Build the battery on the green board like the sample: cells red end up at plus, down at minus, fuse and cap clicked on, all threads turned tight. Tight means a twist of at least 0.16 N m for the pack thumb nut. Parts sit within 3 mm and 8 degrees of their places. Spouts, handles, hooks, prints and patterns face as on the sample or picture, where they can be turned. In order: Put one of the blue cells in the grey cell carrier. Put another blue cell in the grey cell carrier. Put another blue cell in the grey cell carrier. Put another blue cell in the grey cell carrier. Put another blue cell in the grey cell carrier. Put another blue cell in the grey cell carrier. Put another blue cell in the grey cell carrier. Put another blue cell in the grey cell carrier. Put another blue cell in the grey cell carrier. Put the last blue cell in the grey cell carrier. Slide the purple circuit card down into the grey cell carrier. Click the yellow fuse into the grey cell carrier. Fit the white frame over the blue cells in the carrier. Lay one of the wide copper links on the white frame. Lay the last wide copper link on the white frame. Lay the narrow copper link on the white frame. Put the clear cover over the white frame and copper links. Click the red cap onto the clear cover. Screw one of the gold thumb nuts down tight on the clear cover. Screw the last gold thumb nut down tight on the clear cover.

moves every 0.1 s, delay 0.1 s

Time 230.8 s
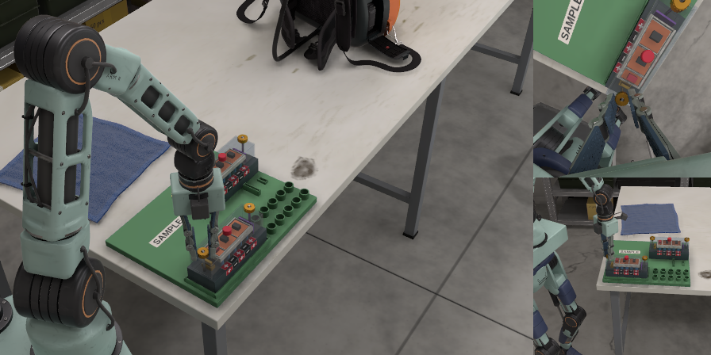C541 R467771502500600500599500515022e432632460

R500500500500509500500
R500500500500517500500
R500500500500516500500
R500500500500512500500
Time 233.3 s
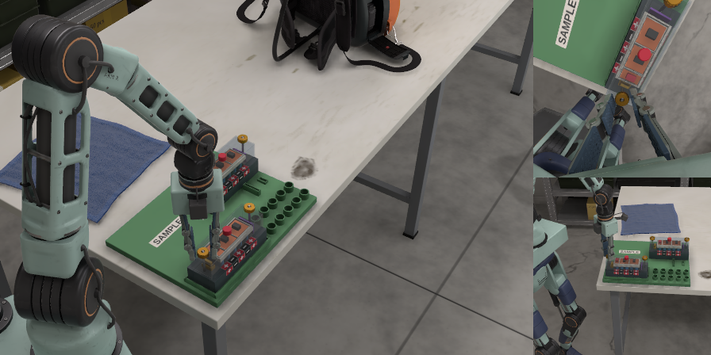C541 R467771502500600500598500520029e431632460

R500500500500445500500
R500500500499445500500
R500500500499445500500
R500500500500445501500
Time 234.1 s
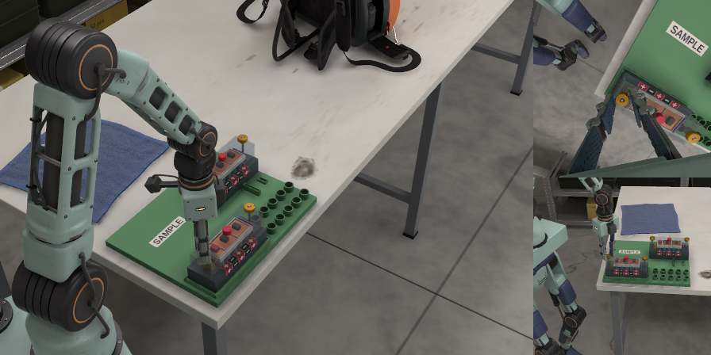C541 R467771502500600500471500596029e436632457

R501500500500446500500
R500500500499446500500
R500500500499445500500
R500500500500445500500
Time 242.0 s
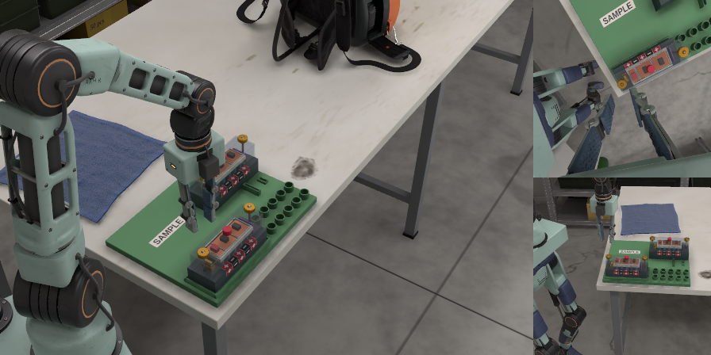C541 R468748501500600500574500567031e427628442

hold
R499501500
hold
hold
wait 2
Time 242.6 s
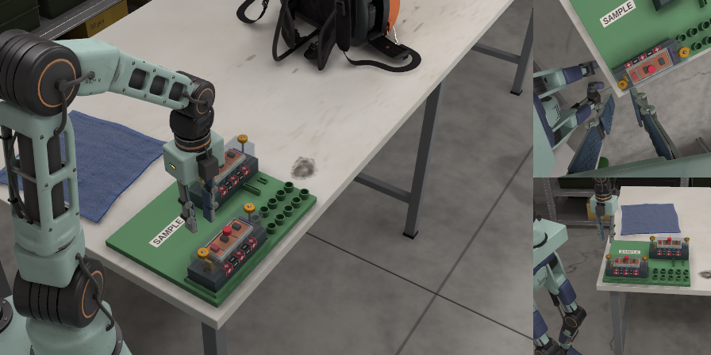C541 R467748501500600500574500567031e427628442

hold
hold
hold
hold
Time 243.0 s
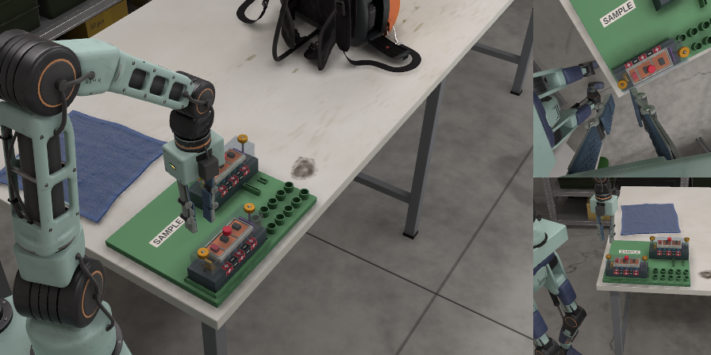C541 R467748501500600500574500567031e427628442

hold
hold
hold
hold
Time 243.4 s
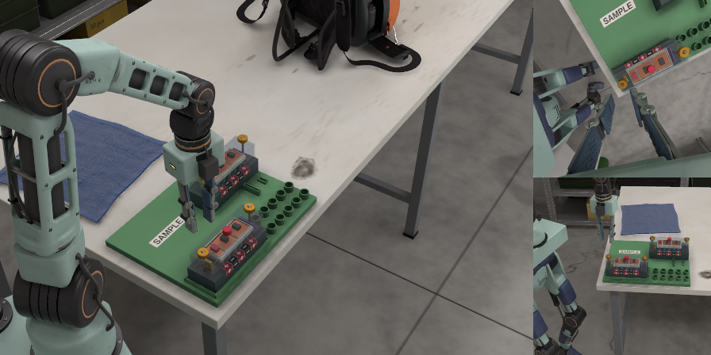C541 R467748501500600500574500567031e427628442

done
